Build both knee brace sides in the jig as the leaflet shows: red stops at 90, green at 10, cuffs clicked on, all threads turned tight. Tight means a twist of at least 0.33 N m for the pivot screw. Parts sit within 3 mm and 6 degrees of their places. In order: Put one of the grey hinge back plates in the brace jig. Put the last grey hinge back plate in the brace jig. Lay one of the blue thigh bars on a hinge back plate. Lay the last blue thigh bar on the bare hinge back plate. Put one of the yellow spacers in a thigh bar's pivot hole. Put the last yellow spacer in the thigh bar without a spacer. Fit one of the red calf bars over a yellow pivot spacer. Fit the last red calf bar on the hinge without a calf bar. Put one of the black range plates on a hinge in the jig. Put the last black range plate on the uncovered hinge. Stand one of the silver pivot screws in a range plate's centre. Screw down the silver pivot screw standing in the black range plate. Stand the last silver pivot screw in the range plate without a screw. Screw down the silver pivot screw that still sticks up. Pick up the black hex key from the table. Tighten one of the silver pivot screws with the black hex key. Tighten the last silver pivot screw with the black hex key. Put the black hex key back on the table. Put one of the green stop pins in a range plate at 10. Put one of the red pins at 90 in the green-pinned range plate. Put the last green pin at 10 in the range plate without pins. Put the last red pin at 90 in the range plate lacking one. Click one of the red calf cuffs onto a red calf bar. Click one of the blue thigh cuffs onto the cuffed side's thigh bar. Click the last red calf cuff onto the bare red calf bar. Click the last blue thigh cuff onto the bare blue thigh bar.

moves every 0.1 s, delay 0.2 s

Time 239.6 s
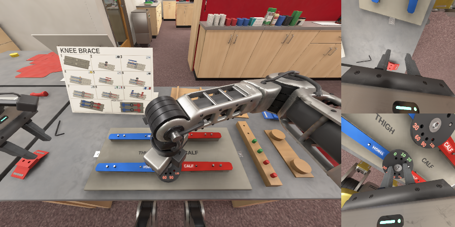C547 R499590279500600500544500590026e566539303 L413570283500600500500500400041e370531227 E500547

R500500500500444500500
R500500500500444500500
R500500500500444500500
R500500500500444500500
R500500500500445500500
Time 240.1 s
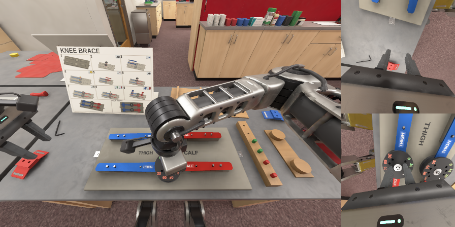C547 R499590279500600500445500583026e566536303 L413570283500600500500500400041e370531227 E500547

R500500500500445500500
R500500500500444500500
R500500500500444500500
R500500500500445500500
R500500500500445500500
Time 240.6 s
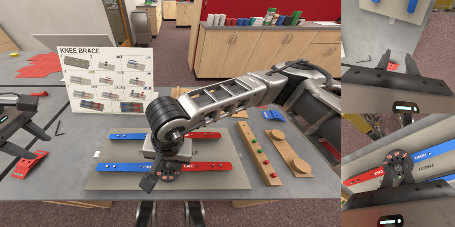C547 R499590279500600500400500494026e567533304 L413570283500600500500500400041e370531227 E500547

R500500500500444500500
R500500500500444499500
R500500500501444499500
R500500500500448500474
R500500500500468500500
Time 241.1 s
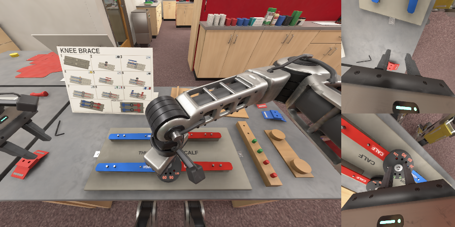C547 R499590279500600500456500410026e566531304 L413570283500600500500500400041e370531227 E500547

R500500501500489500500
hold
R500500501500504500500
R500500501500524500500
R500500501500544500500
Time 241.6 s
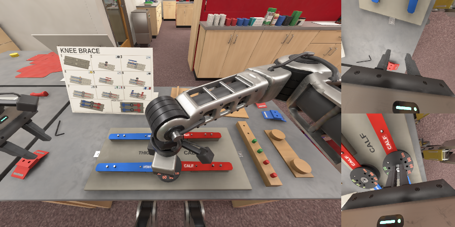C547 R499590279500600500481500402008e566530304 L413570283500600500500500400041e370531227 E500547

R500500501500554500500
R500500501501556500500
R500500501501556500500
R500500501500556500500
R500500501500556500500
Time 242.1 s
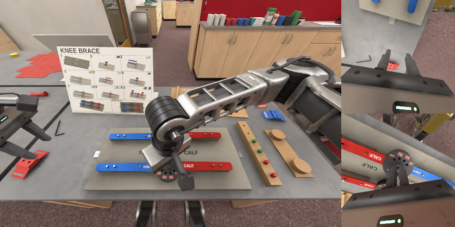C547 R499590279500600500409500458008e566533304 L413570283500600500500500400041e370531227 E500547

R500500501500556500500
R500500501501556500500
R500500501501556500500
R500500501500556500500e502502500
R500500501500556501500
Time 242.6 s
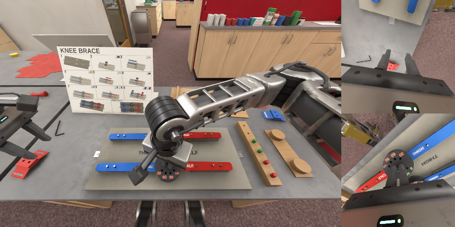C547 R499590279500600500419500558008e566535304 L413570283500600500500500400041e370531227 E500547

R500500501501556500500
R500500501501556500500
R500500501500556500500
R501500500500556500500
R501500500500556500500
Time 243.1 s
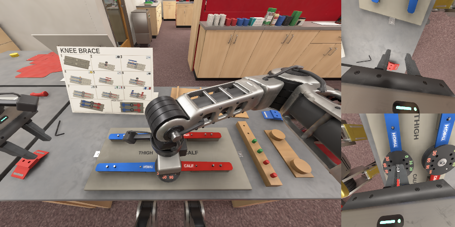C547 R498590279500600500510500599008e567538303 L413570283500600500500500400041e370531227 E500547

R500500500500556500500
R500500500500556500500
R500500500500556500500
R500500500500556500500
R500500500500556500500
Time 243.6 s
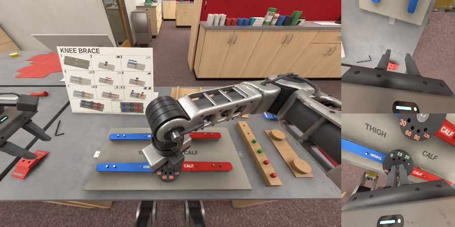C547 R498590279500600500592500540008e567542303 L413570283500600500500500400041e370531227 E500547

R500500500500556500500
R500500500500556500500
R500500500500556500500
R500500500500552500500
R500500500500533501500
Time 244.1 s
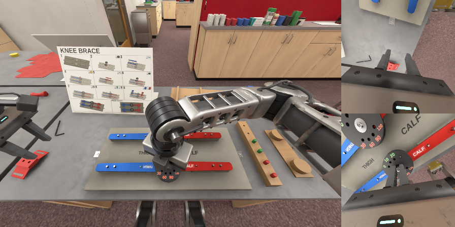C547 R499590279500600500580500440008e566546302 L413570283500600500500500400041e370531227 E500547

hold
R500500501500502500500
hold
hold
R500500500500500500518
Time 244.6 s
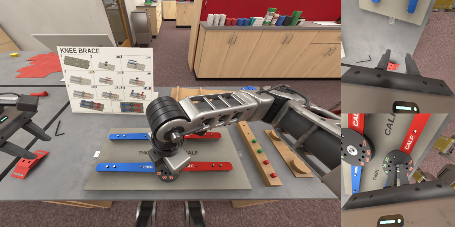C547 R499590279500600500559500419008e566548301 L413570283500600500500500400041e370531227 E500547

hold
hold
hold
R500500500500496500500
R500500500500476500500
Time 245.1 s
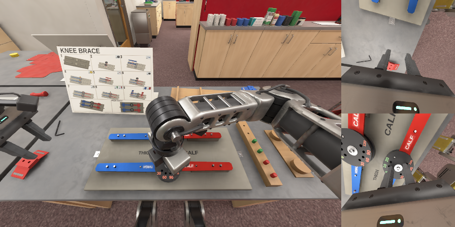C547 R499590279500600500559500419026e566548301 L413570283500600500500500400041e370531227 E500547

R500500500500455500500
R500500500500446500500
R500500500500445500500
R500500500501444500500
R500500500501444500500
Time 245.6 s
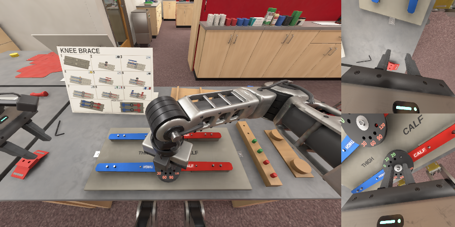C547 R499590279500600500598500483026e566544302 L413570283500600500500500400041e370531227 E500547

R500500500500444500500
R500500500500444500500
R500500500500444500500
R500500500500444500500
R500499500500445500500
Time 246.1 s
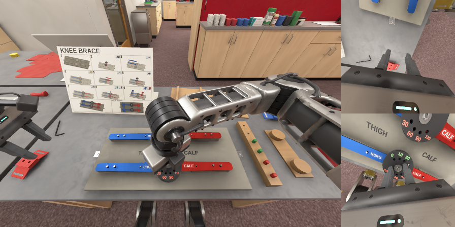C547 R499590279500600500563500577026e567540303 L413570283500600500500500400041e370531227 E500547

R500500500500445500500
R500500500500444500500
R500500500500444500500
R500500500500444500500
R500500500500444500500
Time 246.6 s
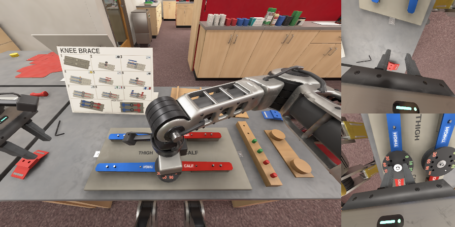C547 R499590279500600500465500594026e567537303 L413570283500600500500500400041e370531227 E500547

R500500500500444500500
R500500500500444500500
R500500500500444500500
R500500500500444500500
R500500500501444500500
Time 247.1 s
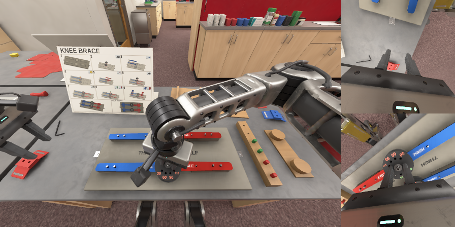C547 R499590279500600500401500515026e567534304 L413570283500600500500500400041e370531227 E500547

R500500500501444500500
R500500500500444500500
R500500500500444499500
R500500500500445499500
R500500500500448500474
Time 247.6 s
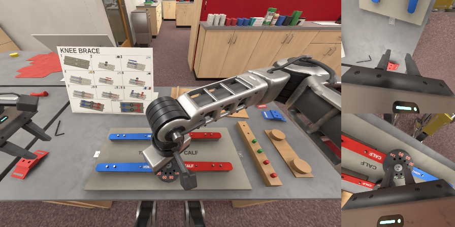C547 R499590279500600500438500422026e566531304 L413570283500600500500500400041e370531227 E500547

R500500500500467500500
hold
hold
R500500501500504500500
R500500501500523500500
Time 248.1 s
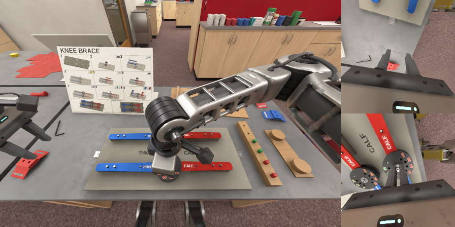C547 R499590279500600500483500401008e566530304 L413570283500600500500500400041e370531227 E500547

R500500501500545500500
R500500501500554500500
R500500501500556500500
R500500501500556500500
R500500501500556500500
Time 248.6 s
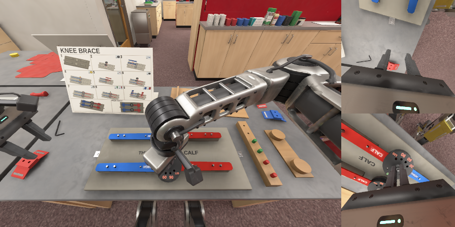C547 R499590279500600500420500441008e566532304 L413570283500600500500500400041e370531227 E500547

R500500501501556500500
R500500501501556500500
R500500501500556501500e500501499
R500500501500556501500
R500500500500556500500
